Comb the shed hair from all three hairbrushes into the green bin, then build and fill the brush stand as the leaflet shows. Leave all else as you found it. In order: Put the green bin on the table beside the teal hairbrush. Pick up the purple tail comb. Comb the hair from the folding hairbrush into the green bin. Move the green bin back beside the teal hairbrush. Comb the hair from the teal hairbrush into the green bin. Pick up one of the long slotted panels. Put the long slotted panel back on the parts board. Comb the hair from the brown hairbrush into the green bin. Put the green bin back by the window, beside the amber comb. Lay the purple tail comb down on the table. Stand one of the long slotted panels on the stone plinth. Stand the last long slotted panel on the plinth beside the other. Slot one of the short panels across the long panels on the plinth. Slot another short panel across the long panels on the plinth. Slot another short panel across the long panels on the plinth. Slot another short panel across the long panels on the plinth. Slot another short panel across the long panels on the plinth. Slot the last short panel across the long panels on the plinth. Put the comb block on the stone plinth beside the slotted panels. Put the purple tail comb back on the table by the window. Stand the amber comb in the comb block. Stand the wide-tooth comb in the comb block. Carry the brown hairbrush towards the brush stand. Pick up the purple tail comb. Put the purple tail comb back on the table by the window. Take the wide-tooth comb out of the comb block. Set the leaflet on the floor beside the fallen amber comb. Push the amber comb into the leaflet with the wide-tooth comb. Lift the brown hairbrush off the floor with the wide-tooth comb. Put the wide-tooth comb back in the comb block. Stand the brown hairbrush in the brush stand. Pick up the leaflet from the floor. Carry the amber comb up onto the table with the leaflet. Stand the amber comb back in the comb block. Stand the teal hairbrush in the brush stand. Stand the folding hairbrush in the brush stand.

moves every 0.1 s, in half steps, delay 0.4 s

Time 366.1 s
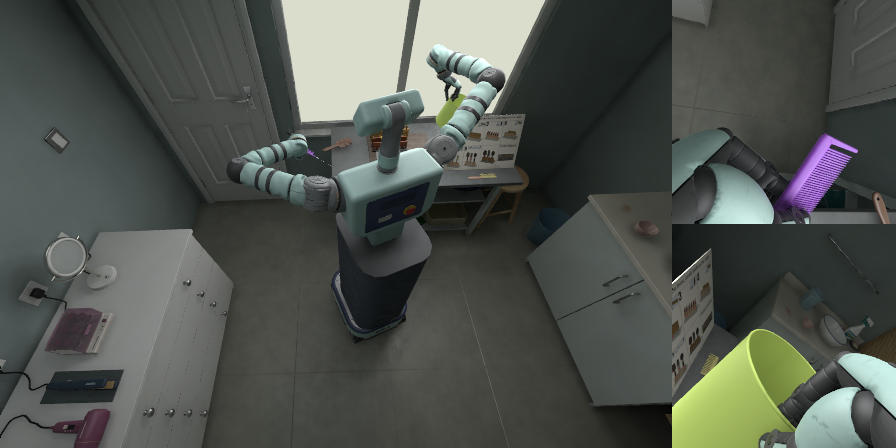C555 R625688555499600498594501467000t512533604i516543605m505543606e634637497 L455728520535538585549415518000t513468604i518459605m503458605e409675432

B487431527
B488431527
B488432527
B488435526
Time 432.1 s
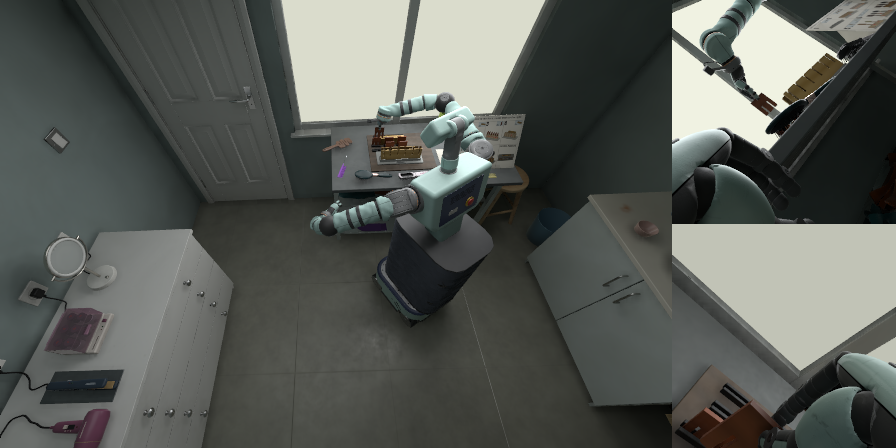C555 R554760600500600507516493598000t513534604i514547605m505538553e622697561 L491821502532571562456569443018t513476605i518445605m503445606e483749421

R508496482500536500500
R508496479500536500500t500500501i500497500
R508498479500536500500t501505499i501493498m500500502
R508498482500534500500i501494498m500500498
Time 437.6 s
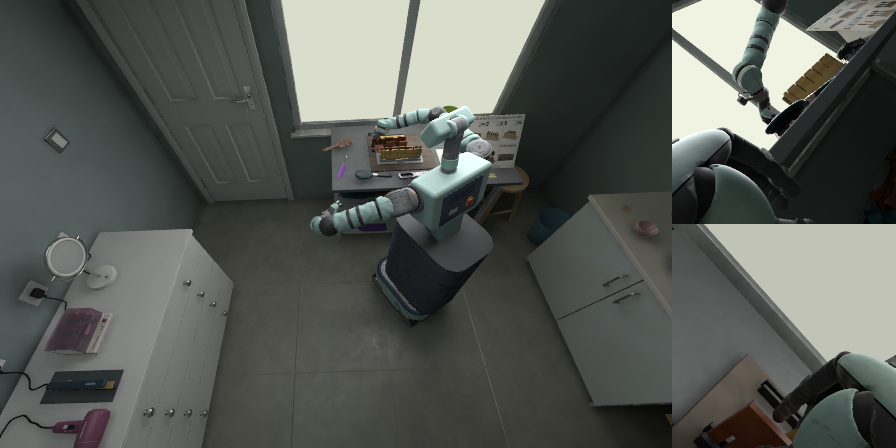C555 R553789613499600508497492600011t512523605i513557606m506537562e620718564 L491821502532571562456569443018t513476605i518445605m503445606e483749421

Rt500505500i501494500
Rt500505500i501494499
Rt500505500
Rt501503498i501495498
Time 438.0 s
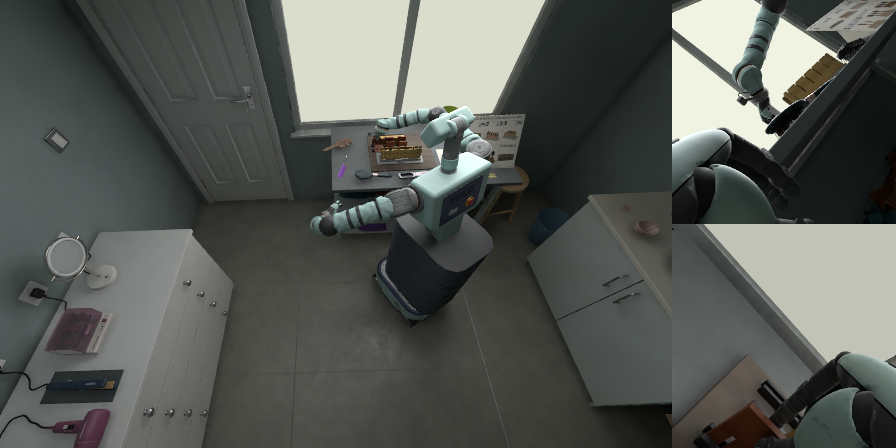C555 R553788614499600508497492600002t513529605i513550606m506537562e620718564 L491821502532571562456569443018t513476605i518445605m503445606e483749421

Rt501508497i501491497m500500498
Rt501508496i501489496m500500497
Ri501490497
Rm500500497
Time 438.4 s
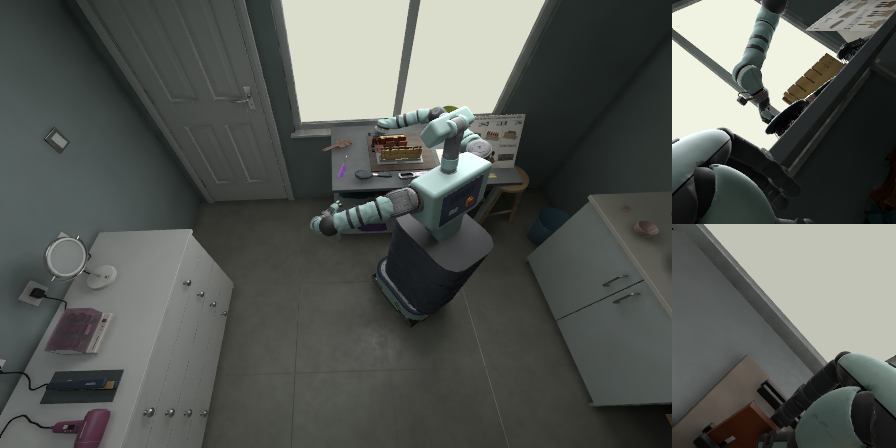C555 R553788613499600508497492600000t512532605i514546606m506537562e620718564 L491821502532571562456569443018t513476605i518445605m503445606e483749421

Rt501509497
Rm500500497
hold
R503492499
R503484499m500500498
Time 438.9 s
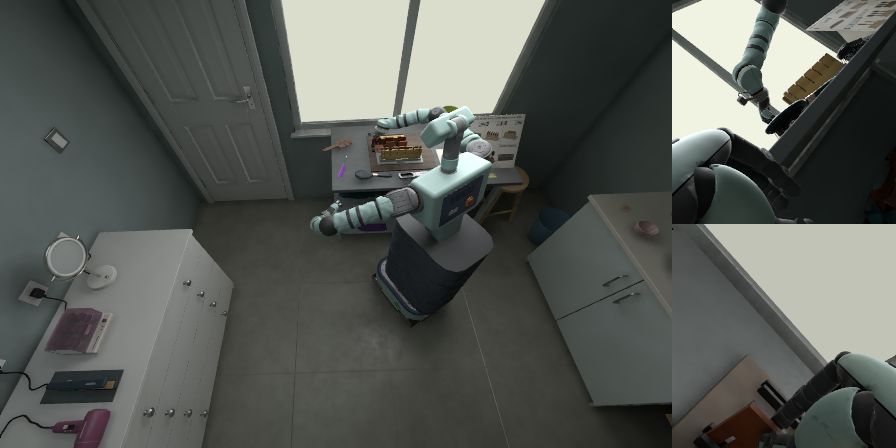C555 R553788614499600508497492600000t513532604i514545606m506537559e620718564 L491821502532571562456569443018t513476605i518445605m503445606e483749421

R504468498
R504448498
R503426499m500500498
R504414498
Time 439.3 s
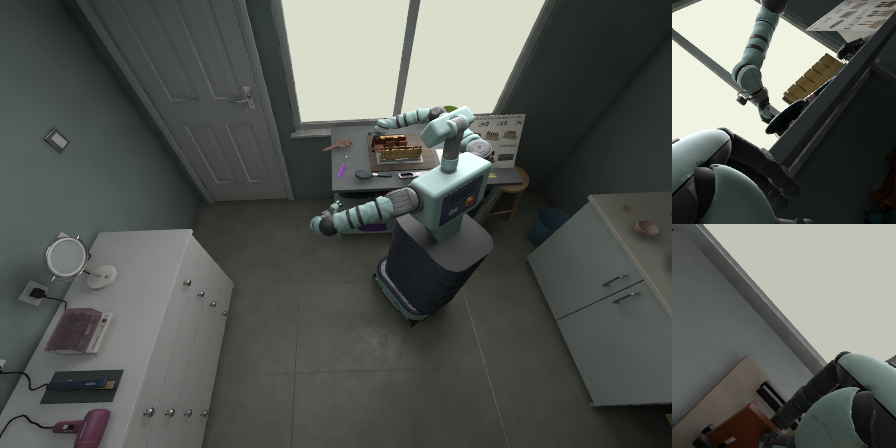C555 R553788614499600508497492600000t513531604i514544606m506537556e620718564 L491821502532571562456569443018t513476605i518445605m503445606e483749421

R505412496500504500500e505462496
R504420493500510500500
R505442487498516499500
R507464481498524499500
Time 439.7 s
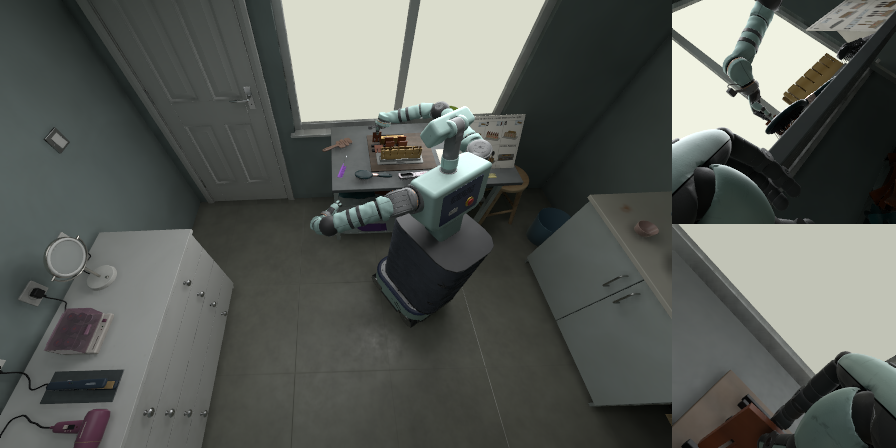C555 R553776613499600508497492600000t512532604i514544606m506537554e622711564 L491821502532571562456569443018t513476605i518445605m503445606e483749421

R507482476500532500500
R507492472501534498500
R510496471501536498500
R510496471500536500500
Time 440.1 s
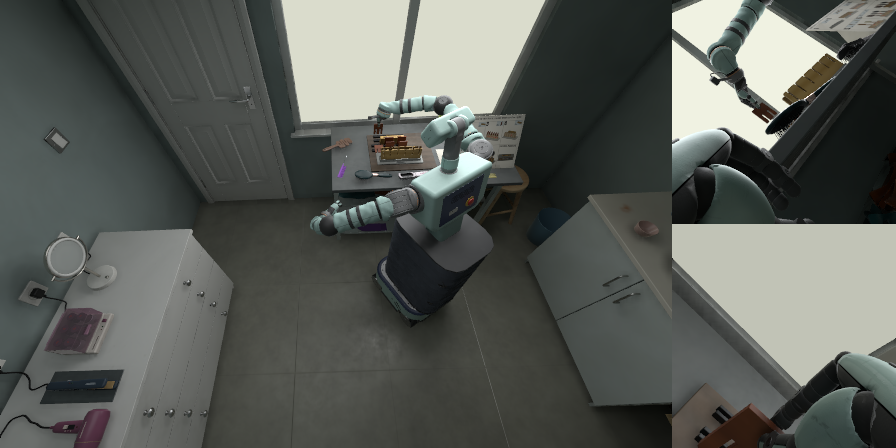C555 R553761611500600507507493600000t512532604i514544606m506537553e623702563 L491821502532571562456569443018t513476605i518445605m503445606e483749422

R508496470500536500500
R508498470500536500500
R509498473500536500500
R509498473498538499500
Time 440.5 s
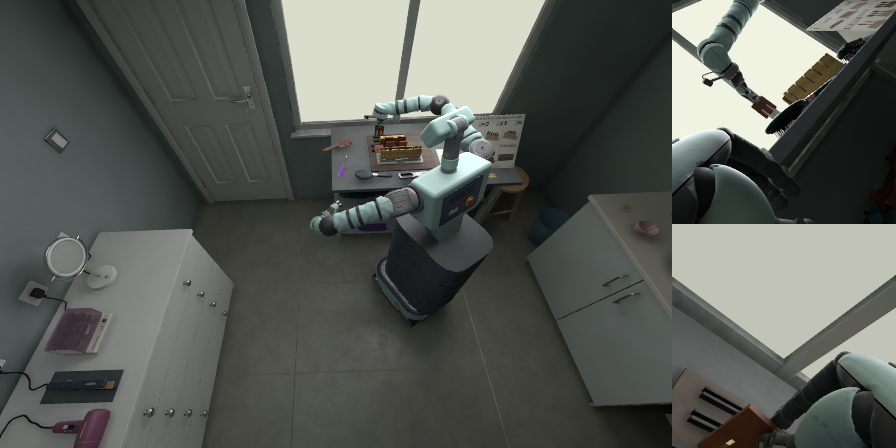C555 R554760606502600507532492594000t512532604i514544606m506537553e617699559 L491821502532571562456569443018t513476605i518445605m503445606e483749422

R510496471498538499500
R510496471501536498500
R508498470501536498500
R509498473500536500500
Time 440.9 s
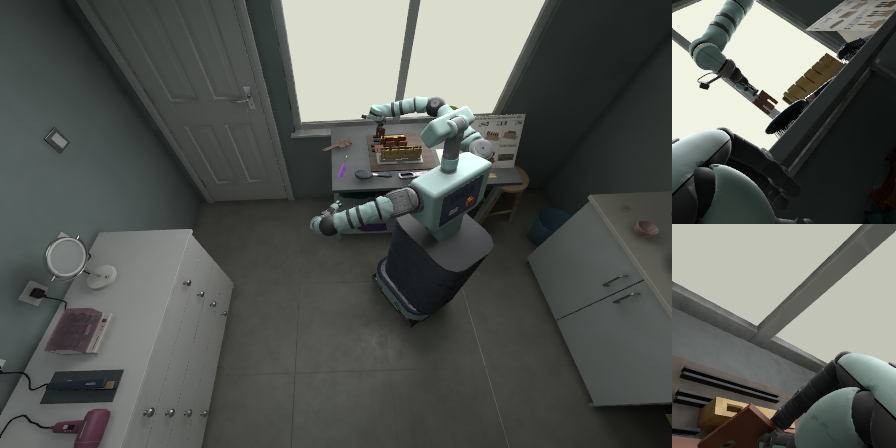C555 R556760600504600506557493582000t512532604i514544606m506537553e612699556 L491821502532571562456569443018t513476605i518445605m503445606e483749422

R509496473500536500500
R510496471500536500500
R510498471498536499500
R510498471500536500500
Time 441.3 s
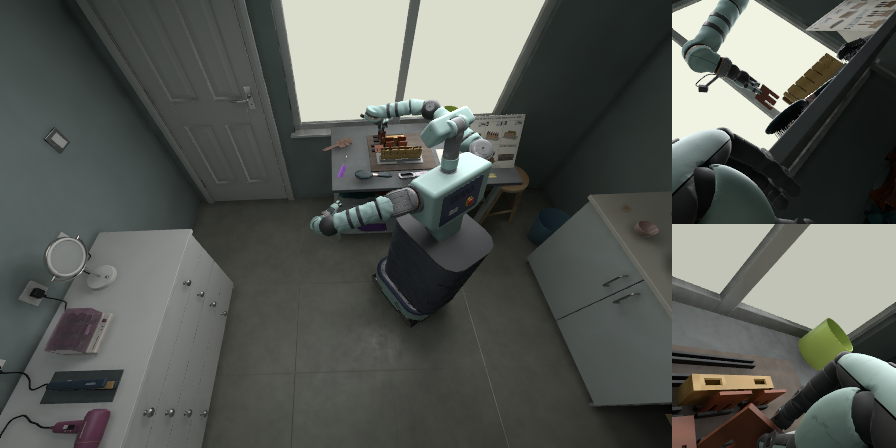C555 R557760593506600505578492562000t512532604i514544606m506537553e605700552 L491821502532571562456569443018t513476605i518445605m503445606e483749422

R510498471500536500500
R512498472500536500500
R511500474500534500500
R510502476498530499500
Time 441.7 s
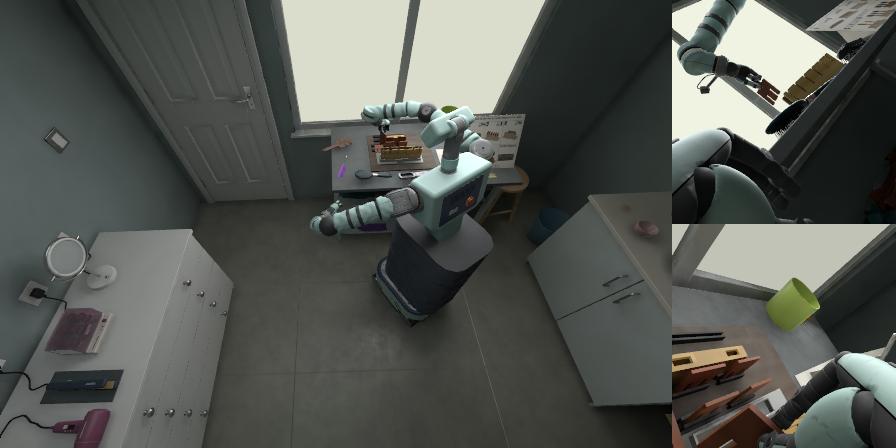C555 R558760587507600503592492539000t512532604i514544606m506537553e601702548 L491821502532571562456569443018t513476605i518445605m503445606e483749422

R509504480498524499500
R509506484500516500500
R508504491500508500500
R506502497
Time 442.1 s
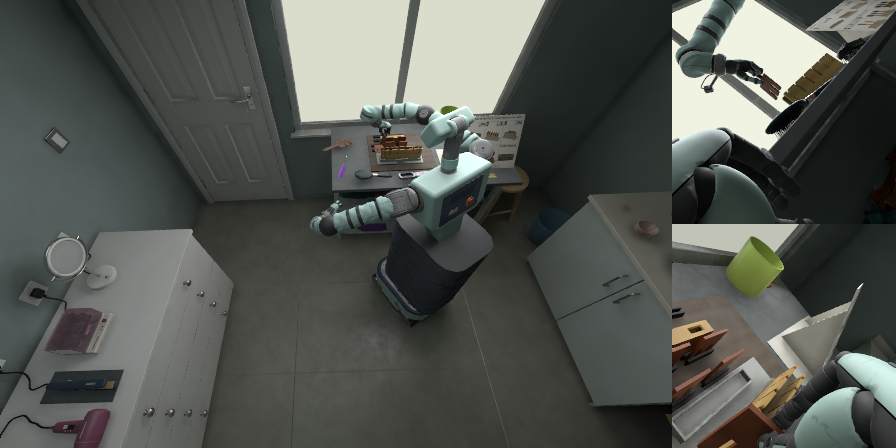C555 R559760582508600501599492513000t512532604i514544606m506537553e598703546 L491821502532571562456569443018t513476605i518445605m503445606e483749421

hold
hold
R506498497
hold
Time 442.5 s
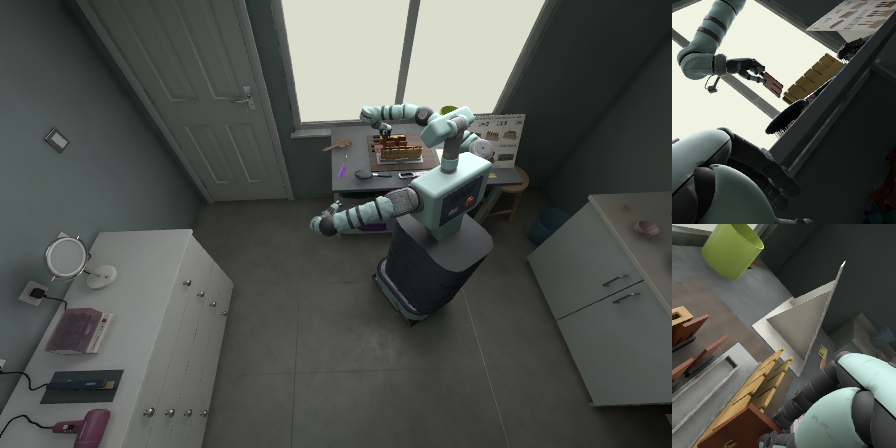C555 R560761579508600500600492503000t512532604i514544606m506537553e598705546 L491821502532571562456569443018t513476605i518445605m503445606e483749421

hold
hold
hold
hold
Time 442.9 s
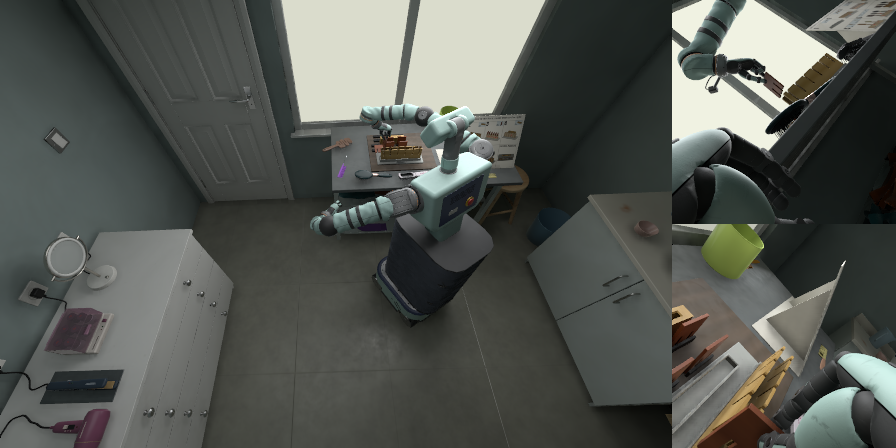C555 R560762579508600500600492503000t512532604i514544606m506537553e598705546 L491821502532571562456569443018t513476605i518445605m503445606e483749421

R506498497
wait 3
R505498499500504500500
R505500499501506498500
R506502497501506494500
R505502496502506492500
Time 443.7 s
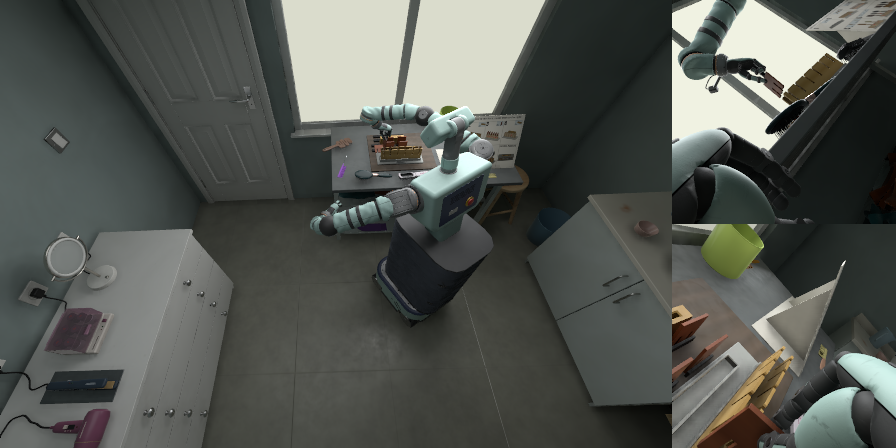C555 R560762579508600500600492503000t512532604i514544606m506537553e598705546 L491821502532571562456569443018t513476605i518445605m503445606e483749422

R505504496501508494500
R505506496502506497500
R506510497502504497500
R506514497
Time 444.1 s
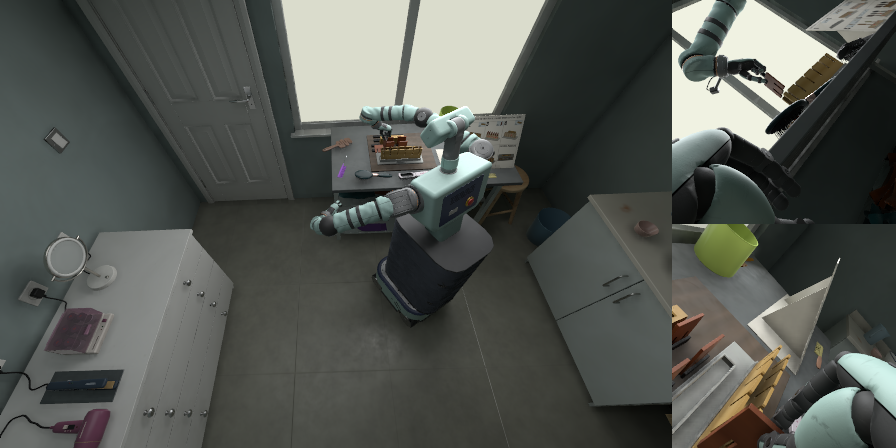C555 R561762579511599500599489499000t512532604i514544606m506537553e596707545 L491821502532571562456569443018t513476605i518445605m503445606e483749422

R506520497
R506524497
R506522497
R506514497
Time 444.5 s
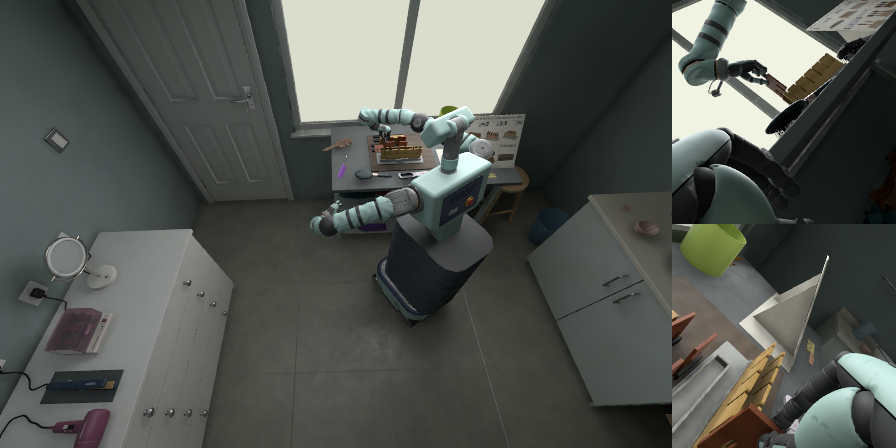C555 R560764579515599500599485495000t512532604i514544606m506537553e593711542 L491821502532571562456569443018t513476605i518445605m503445606e483749421

hold
hold
hold
R508498495
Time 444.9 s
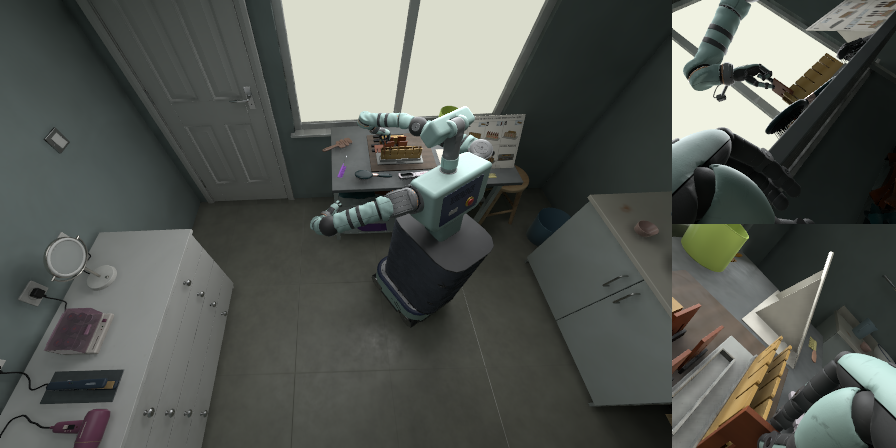C555 R560770579515599500599485494000t512532604i514544606m506537553e592716541 L491821502532571562456569443018t513476605i518445605m503445606e483749421

hold
hold
R506498497501500503500
R508500498
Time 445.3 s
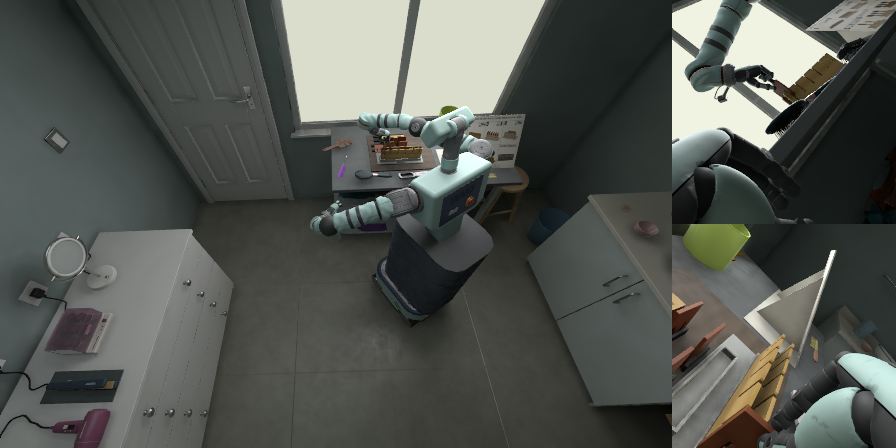C555 R560771579515599501599485494000t512532604i514544606m506537553e592717541 L491821502532571562456569443018t513476605i518445605m503445606e483749421

R508502498501500503500
R506506497
R506510497502502501500
R506518497
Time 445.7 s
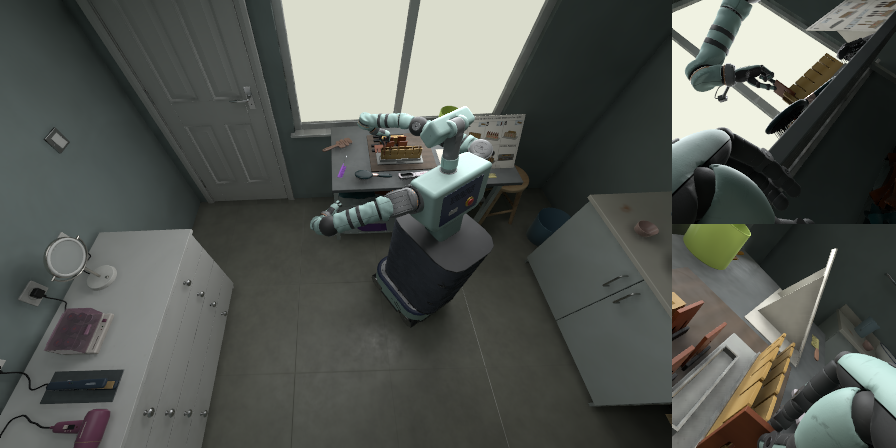C555 R560771579514599501599486494000t512532604i514544606m506537553e593716542 L491821502532571562456569443018t513476605i518445605m503445606e483749422

R506522497
R506526497
R506526497
R506520497
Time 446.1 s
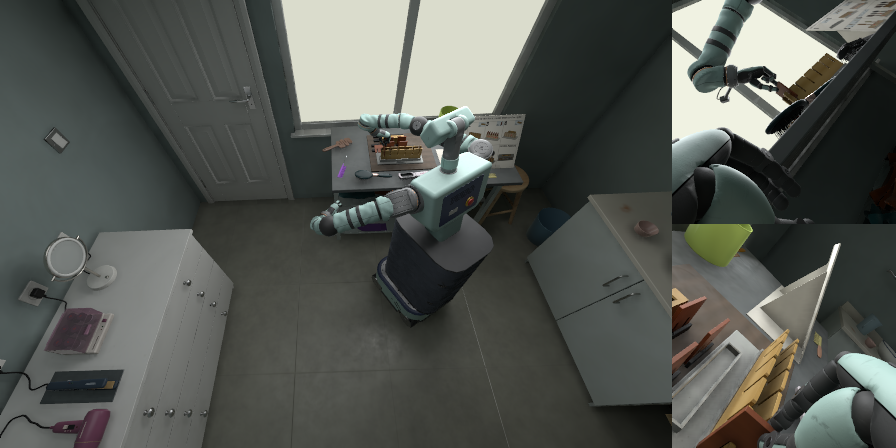C555 R560773579513599502599487493000t512532604i514544606m506537553e593716543 L491821502532571562456569443018t513476605i518445605m503445606e483749422

R506514497
hold
hold
Rt503508498i502492497m500501499
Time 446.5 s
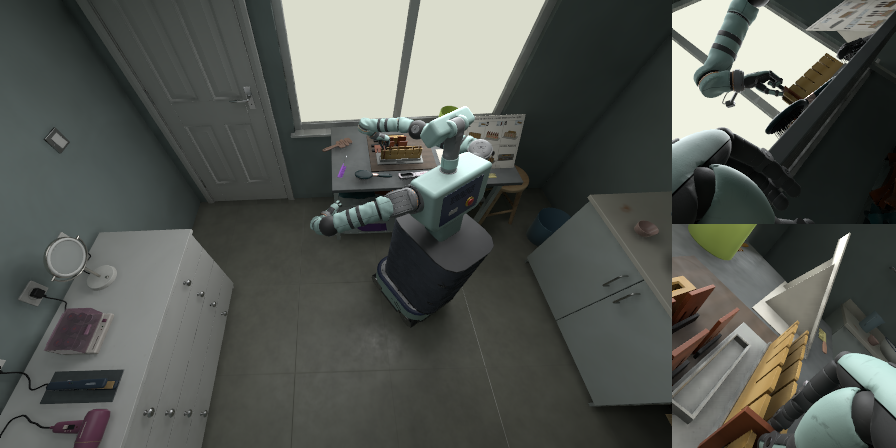C555 R561779579513599501599487493000t512532604i514544606m506537553e593721543 L491821502532571562456569443018t513476605i518445605m503445606e483749422

hold
Rt502506498i501494498
Rt500502499i500498499m500499500
Rt499499500i499500500m500499501
Rt499498500i499501500
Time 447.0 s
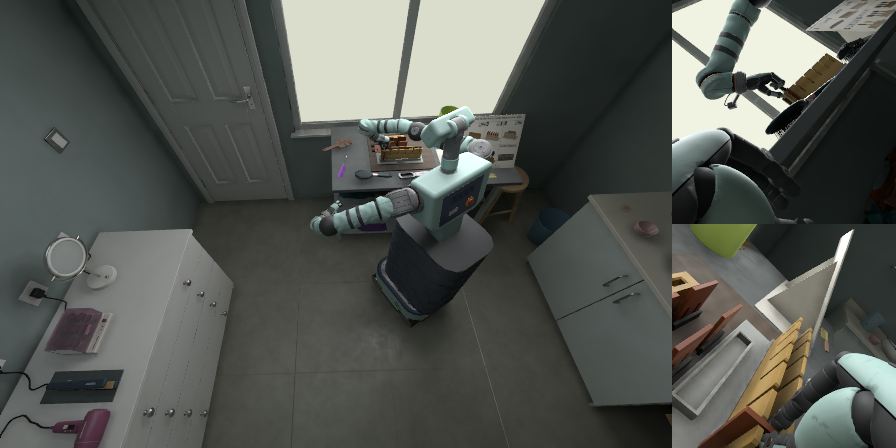C555 R560781579513599502599487493000t512532604i514545606m506537553e592723542 L491821502532571562456569443018t513476605i518445605m503445606e483749422

Rt500498500i500501500
Rt500497500i500502500
Rt500494500i499507500m500500501
Rt500491500i499511499m500500503
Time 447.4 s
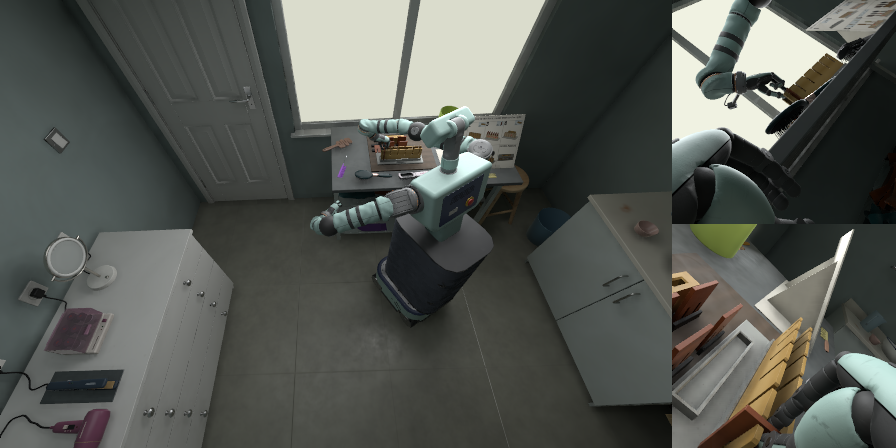C555 R560781579513599502599487493000t513531604i514546606m506537553e592723542 L491821502532571562456569443018t513476605i518445605m503445606e483749422

Rt500493500i499509499
Rt501497500m500500506
hold
R508498495m500500504
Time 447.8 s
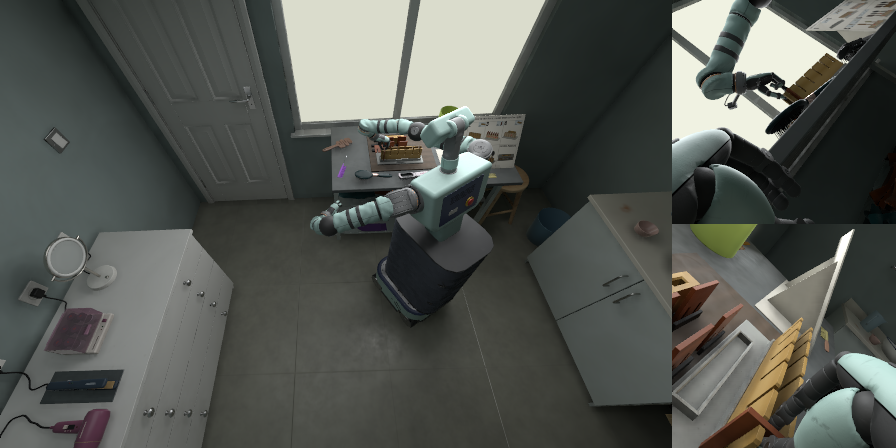C555 R560781579513599502599487493002t512528604i513548606m506537554e592723542 L491821502532571562456569443018t513476605i518445605m503445606e483749422

R508496495i500499500
R506490497i500499500m500500502
R506482497
R508470498500496500500
